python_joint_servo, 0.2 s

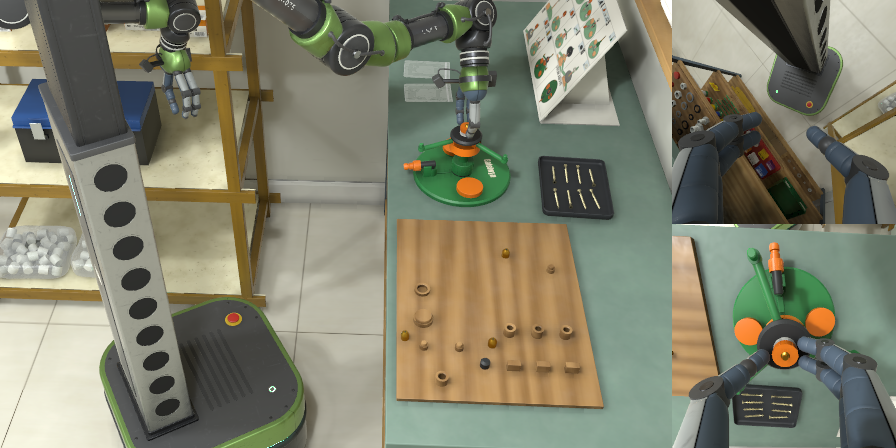R joints -9 35 50 -34 -105 -62, 634 -196 993, 0 1 -100, 39 92 1, 31, tips 0 -24 145, 12 23 147, -12 23 146. L joints -6 -49 128 -15 -95 -73, 116 189 961, -9 -39 -92, -24 90 -36, 49, tips 0 34 146, 12 -32 146, -12 -33 147. Torso joints 825. Base. Camera -291 -1390 2118, 33 64 -69, 89 -46 -1
right.servo_j([-0.149, 0.617, 0.872, -0.597, -1.840, -1.085])
right.gripper.move(0.031)
right.move_thumb(0.000, -0.024, 0.145)
right.move_index(0.012, 0.023, 0.147)
right.move_middle(-0.012, 0.023, 0.146)
left.servo_j([-0.112, -0.849, 2.236, -0.256, -1.653, -1.282])
left.gripper.move(0.049)
left.move_thumb(0.000, 0.034, 0.146)
left.move_index(0.012, -0.032, 0.146)
left.move_middle(-0.012, -0.033, 0.147)
torso.move(0.825)
base.move(0.000, 0.000, 0.000)

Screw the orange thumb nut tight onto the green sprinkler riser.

right.servo_j([-0.170, 0.469, 1.116, -0.697, -1.559, -1.608])
right.gripper.move(0.032)
right.move_thumb(0.000, -0.025, 0.145)
right.move_index(0.012, 0.024, 0.147)
left.servo_j([-0.113, -0.847, 2.235, -0.256, -1.654, -1.281])
left.gripper.move(0.050)
left.move_index(0.012, -0.033, 0.146)
